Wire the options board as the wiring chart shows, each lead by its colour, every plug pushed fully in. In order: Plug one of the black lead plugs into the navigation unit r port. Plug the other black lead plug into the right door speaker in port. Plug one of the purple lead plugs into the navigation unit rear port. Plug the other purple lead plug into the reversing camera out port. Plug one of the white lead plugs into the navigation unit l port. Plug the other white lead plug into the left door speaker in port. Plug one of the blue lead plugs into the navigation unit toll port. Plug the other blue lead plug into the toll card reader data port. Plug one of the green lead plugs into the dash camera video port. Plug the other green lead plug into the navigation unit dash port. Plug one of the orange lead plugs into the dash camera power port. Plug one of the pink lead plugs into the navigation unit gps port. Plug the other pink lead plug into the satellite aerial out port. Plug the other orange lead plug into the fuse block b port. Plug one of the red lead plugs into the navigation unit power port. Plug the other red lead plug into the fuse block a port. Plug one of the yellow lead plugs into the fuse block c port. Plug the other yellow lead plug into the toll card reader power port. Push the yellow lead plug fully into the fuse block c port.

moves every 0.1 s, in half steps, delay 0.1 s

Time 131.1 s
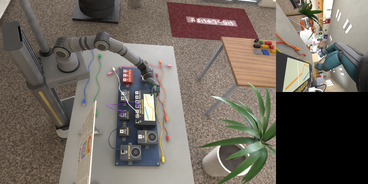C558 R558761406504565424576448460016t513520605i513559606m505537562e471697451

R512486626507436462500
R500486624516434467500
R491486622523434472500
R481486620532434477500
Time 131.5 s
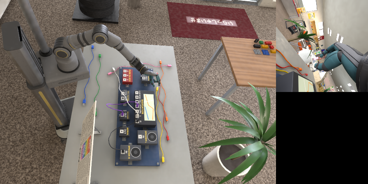C558 R561759425541562433574434484016t513520605i513559606m505537562e468690457

R474486619536436482500
R465486618542438486500
R459486619544438491500
R452486618549440496500e467454469
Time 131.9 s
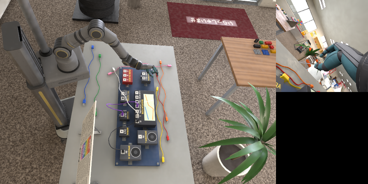C558 R559757442563566458571429495016t513520605i513559606m505537562e463682458

R444486616548440500500
R437486615549442507500
R431486611548444509500
R434486597542452512500
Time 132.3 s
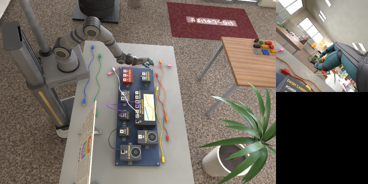C558 R550755463570571500571430500016t513520605i513559606m505537562e458675454

R443488578533462511500
R462492552523474507500
R480494529513486505500
hold
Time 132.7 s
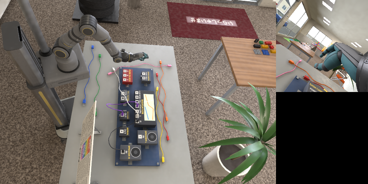C558 R541754476564572525574433502016t513520605i513559606m505537562e454671451

R499498503
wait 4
R502500499
hold
hold
R502500499 B500497500
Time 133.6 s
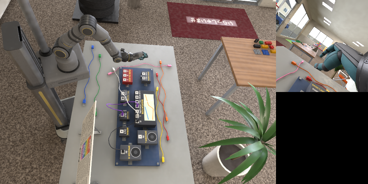C558 R541754476563573527575434502016t513520605i513559606m505537562e453670451

B499487500
B497472501
B495457501
B493446501
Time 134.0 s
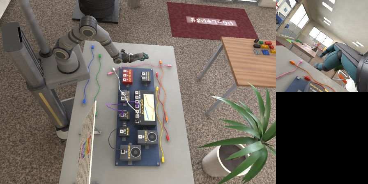C558 R542754473563573527575434502016t513520605i513559606m505537562e455671446

B493439501
B493436501
B493438501
B493444501
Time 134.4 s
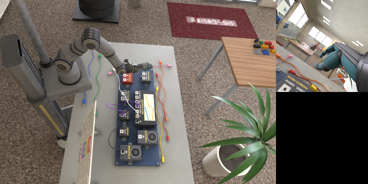C558 R549754450563572528575434502016t513520605i513559606m505537562e462671424

B494455501
B496468501
B498483500
hold
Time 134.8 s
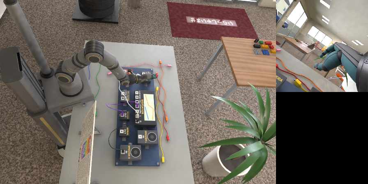C558 R555754432563572528575434502016t513520605i513559606m505537562e467671406

hold
hold
hold
R506480519505492498500
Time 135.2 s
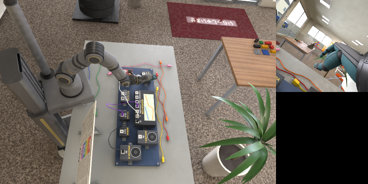C558 R555754431563573528575434503016t513520605i513559606m505537562e468671404

R509460544511484495500
R502444574520472496500
R484440592524462500500
R456456598526456510500
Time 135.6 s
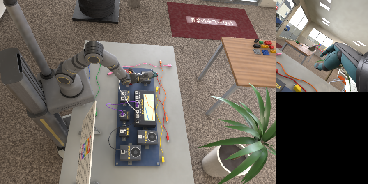C558 R556749435562570535574432504016t513520605i513559606m505537562e467670404

R428478593526454519500
R404504580522458530500
R389528565518462536500
R381544548514468542500
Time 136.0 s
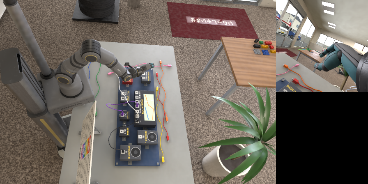C558 R547745450548568556576437512016t513520605i513559606m505537562e463667404

R378556536511472543500
R376564526508476547500
R377568519506480548500
R378572515504482549500
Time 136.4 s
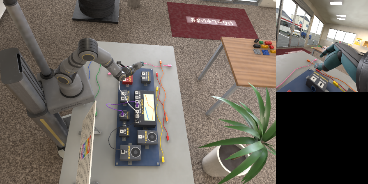C558 R529752457523571566586453521016t513520605i513559606m505537562e461665403

R379574512503484547500
R381578507501484548500
R383580503500486548500
R389582501500488548500
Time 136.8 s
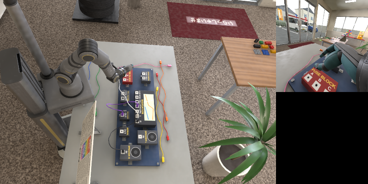C558 R510763460500573569592474528016t513520605i513559606m505537562e461666402

R399582499500490544500
R425580498499494533500
R453574497499496522500
R478554499
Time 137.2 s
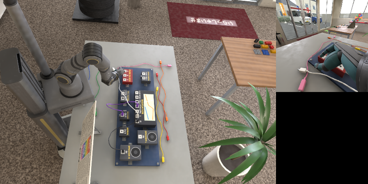C558 R495774460482571568594493532016t513520605i513559606m505537562e467670401

hold
hold
hold
hold
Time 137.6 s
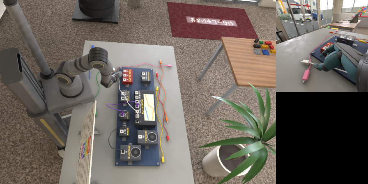C558 R491782460476569568594500533016t513520605i513559606m505537562e472675400

R500500500
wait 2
R493510525497490499500
R487522550495480498500
R481534572494474496500
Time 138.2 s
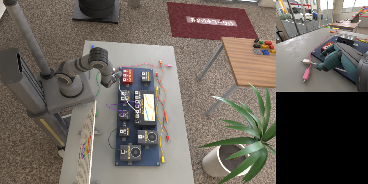C558 R490783461475570567594500535016t513520605i513559606m505537562e472676401

R480540579491472495500
R482544567494478496500
R485542550
R491532530
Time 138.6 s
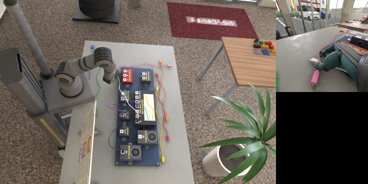C558 R487789472468573560588500547016t513520605i513559606m505537562e477681407

hold
hold
Rt500503500i500497500
Rt500505500i500494500
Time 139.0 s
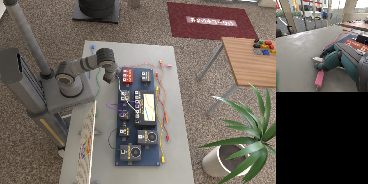C558 R486792474467573560587500549016t513520605i513559606m505537562e480685410

R500500500t500505500
Rt500505500i500494500
Rt499504500i500494500
Rt499505500i500494500
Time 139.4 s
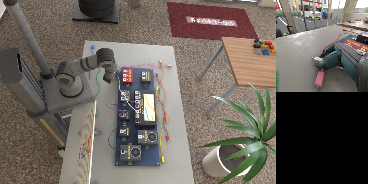C558 R486792474467573560587500549008t513525605i513553606m505537562e480685410

Rt500505500i501493500
Rt500506498i501493498
Rt501516494i503484493m500500498
Rt502523490i504477488m500500497
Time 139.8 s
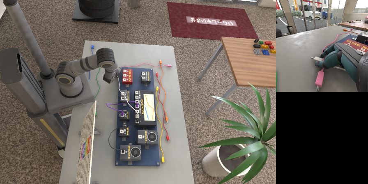C558 R486792474467573560587500549004t513527605i513549606m505537562e480685410

Rt501516494i503485493
Rt501512496i502489495m500500497
Rt501511496
Rm500500497
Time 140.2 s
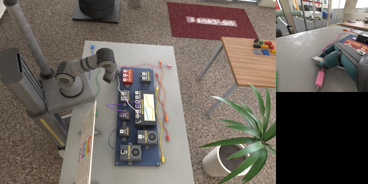C558 R486792474467573560587500549003t513528604i515549605m506537558e480685410

Ri501488496
hold
Rm500500498
R500494500
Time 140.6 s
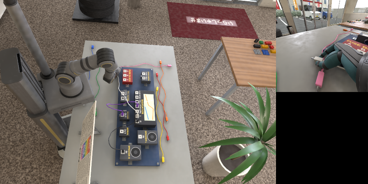C558 R486792474467573560587500549003t513528604i514549605m506537556e480685410

R500474500
R502448499499500498500t502511497m500501498
R511422500499502494500
R525406498501506487500
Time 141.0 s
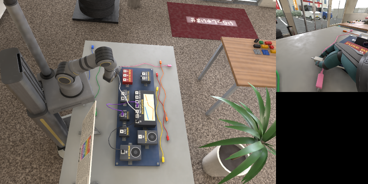C558 R486788474467573560587500549003t513527604i514549605m506537553e478682409

R554404498500510471500
R583410494500516456500
R607420490497522444500
R619428482494528437500t502513496i501487495
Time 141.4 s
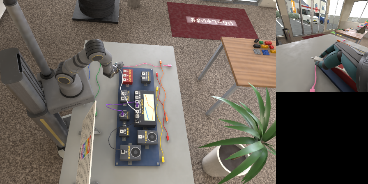C558 R495774474481577561589487544004t514527604i514549605m506538553e468671409

R623434472489532435500t503516495i502485494
R625440460485536437500t503519493i503482492
R622444448480538439500t503521492i504480491
R620448440475542443500t502523490i504478489
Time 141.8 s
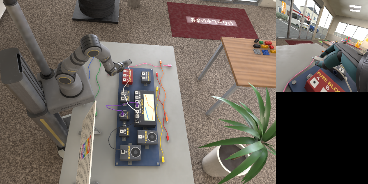C558 R514765470516581557586460532003t514528604i513549605m506538553e463667411

R615452429470544448500t503525489i505476488
R612456422466548452500
R606460414464550457500
R603464406461552461500t502525489
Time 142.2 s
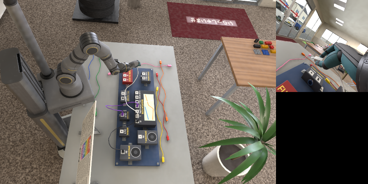C558 R532757459549579537579442521002t515528604i513549605m506538553e461666414

R595468399459554468500
R590472392457556473500
R581476386456558480500
R574480380456560485500
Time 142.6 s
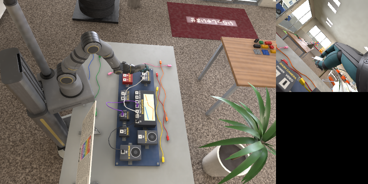C558 R547752443568573506572432513002t514528604i513549605m506538553e462667416

R564482378457562491500
R558486374459562496500
R548490372460564503500
R541494366462566508500
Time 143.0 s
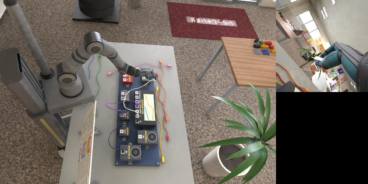C558 R556749424567567469572431506002t515528604i513549605m506538553e465669419

R532498365466566513500
R524502362471566517500e535532495
R515504362475568522500e536534488
R506508362481568526500
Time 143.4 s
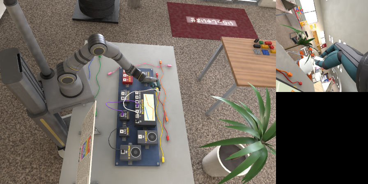C558 R561748403548563438576435493002t515528604i513549605m506538553e469673420

R498510361487568530500
R489512363492566532500
R480514362499566533500
R472516363505564535500
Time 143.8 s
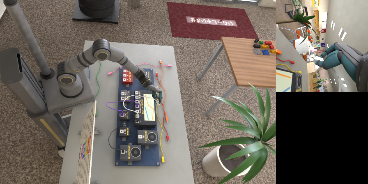C558 R559750382514562423578445470002t515528604i513549605m506538553e474678417

R465520367512562536500t501522490i505478489
R457522368519560538500t501524489i505475487
R448526372526558539500
R440530375530554539500t501522491i505477489
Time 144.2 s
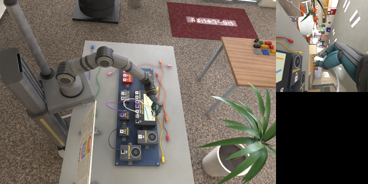C558 R553753362477566428572462443002t514528604i513549605m506538553e479684410

R431534384536550537500t500515494i503484493
R428542392540546535500t499510497i502489496
R435552413535538530500
R450562437529528522500
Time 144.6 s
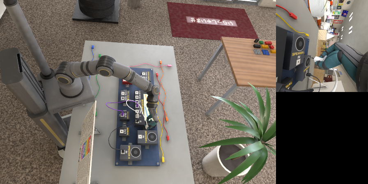C558 R542758345448569450559487420004t513527604i513549605m506538553e481688399

R468568462t501512496
R483566481510508507500
R492548492
hold
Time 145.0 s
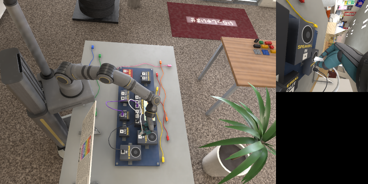C558 R536768339439569462552500414004t513527604i513549605m506538553e483694392

R500512500
hold
hold
hold
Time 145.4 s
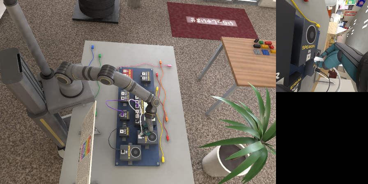C558 R536771339438569463552500414004t513527604i513549605m506538553e484697392

hold
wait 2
R499504498505500496500
R497508497508500494500
R497510497510500493500
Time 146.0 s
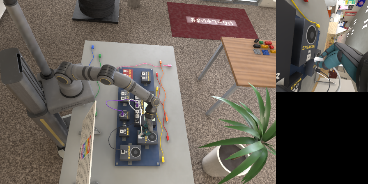C558 R536771339439570463552500414004t513527604i513549605m506538553e484697392

R497510497507500495500
R500508500
R500508500
R500508500
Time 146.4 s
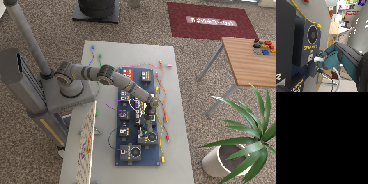C558 R536773339441573466552502414004t513527604i513549605m506538553e483695391

R500508500
R500506500
hold
hold
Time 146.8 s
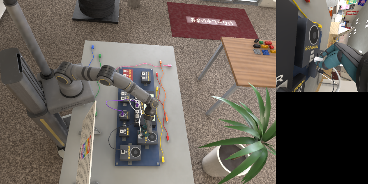C558 R536774339441573466552502414004t513527604i513549605m506538553e483696390

hold
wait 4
R498502501
hold
hold
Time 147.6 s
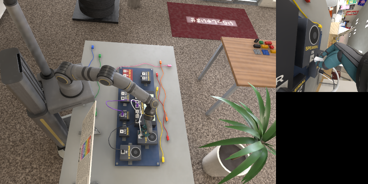C558 R536774339441573466552502414003t513527604i513549605m506538553e483696390

R500500500
Rt503512496
hold
hold
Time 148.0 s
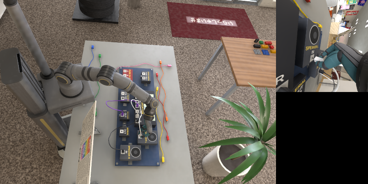C558 R536774339441573466552502414003t513527604i513549605m506538553e483696390

R501506502t502514496i502487495
R501512502t501515495i502486494
R500516504t502517494i503484493
R500520504t503520492i504481491
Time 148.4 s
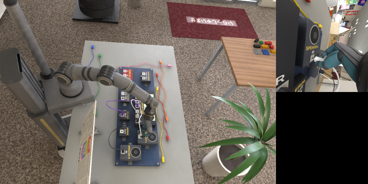C558 R536774339441573466552502414003t514527604i513549605m506538553e483696391

R498522505t504523490i504478489
R496522506t504526488i505475487
R496524506t505528486i506472484
R498524505t506530484i507469481
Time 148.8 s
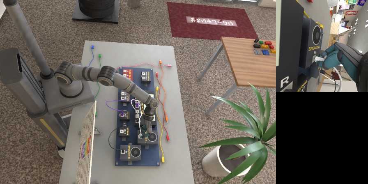C558 R536776339441573465552501414002t513529604i513549605m506538553e484698391

hold
Rt506529485
hold
hold
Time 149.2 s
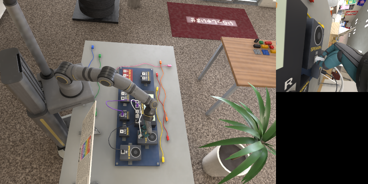C558 R536778339441573465552501414001t512530603i513550605m506538553e484698391

hold
R497508503t503515494i503482493
R498504501t501500500i500499500
Rt500499500i500501500
Rt500498500i500501499
Rt500498500
Rt500497500i500501500
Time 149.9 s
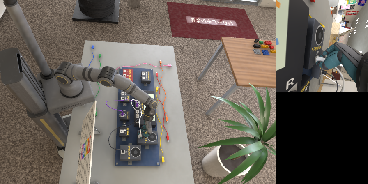C558 R536778340441573466552502414004t512529603i513553606m506538553e484698391

Rt500497500i500502500
R503496503
R516480511
R531460521t501499501m500500502
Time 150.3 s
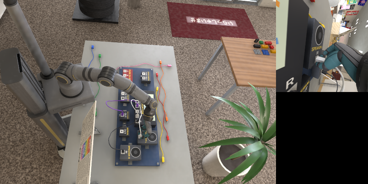C558 R536778340441573466552502414009t512525603i513555605m506538553e484698391

R547442536500498500500t501499501m500498506
R555436554499496498500t501495501i500503500m500499507
R557444584497488497500t500493500i500506500
R554456612496482495500t500494500m500500504
